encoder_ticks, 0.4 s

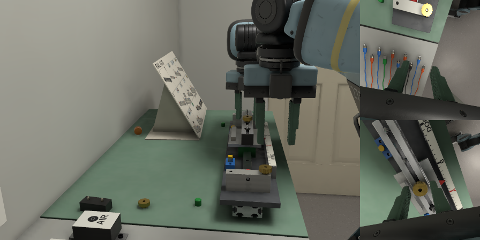R joints 115 11 -81 103 -88 98 -164, 411 21 1002, 0 0 -100, -97 25 0, 36. L joints 141 79 -96 124 -75 104 -44, 369 379 1066, 0 0 -100, -100 0 0, 40. Torso joints 423. Base. Camera 428 964 1268, 17 -94 -28, -98 -17 -3
3362,2170,1121,3214,1049,3165,187,36,3647,2949,961,3455,1199,3227,1546,40,423,0,0,2048

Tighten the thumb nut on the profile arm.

3364,2170,1119,3210,1053,3163,636,0,3647,2949,961,3454,1199,3227,1546,40,423,0,0,2048
